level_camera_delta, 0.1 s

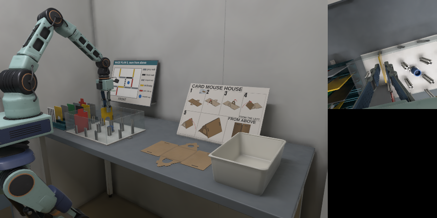R -361 320 1407, 0 100 1, 79 0 -61, 19. Base. Camera 427, -1 23 97, 100 2 0

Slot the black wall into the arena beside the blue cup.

R498471501500499500500 B500500500
